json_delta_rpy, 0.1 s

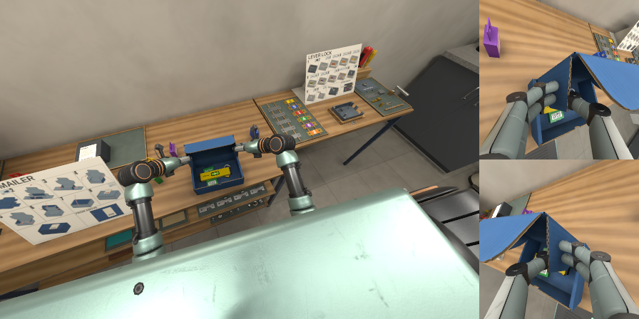R 520 -114 181, 54 54 -64, 30 -84 -45, 2, tips 0 -10 146, 12 8 146, -12 11 147. L 517 108 182, 52 -50 -69, -20 -86 47, 2, tips 0 8 146, 12 -9 146, -12 -12 147. Base. Camera 117 -18 771, 50 -13 -86, -26 -97 0

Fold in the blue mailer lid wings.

{"right": {"position": {"x": -6.0, "y": -0.2, "z": -5.2}, "rotation": {"roll": 0.0, "pitch": -4.1, "yaw": 0.0}, "grip": 0.00, "middle": {"middle_x": 0.0, "middle_y": -0.6, "middle_z": -1.2}}, "left": {"position": {"x": -7.2, "y": -0.5, "z": -4.5}, "rotation": {"roll": 0.2, "pitch": -3.6, "yaw": 0.1}, "grip": 0.00, "middle": {"middle_x": 0.0, "middle_y": 1.0, "middle_z": -0.7}}}
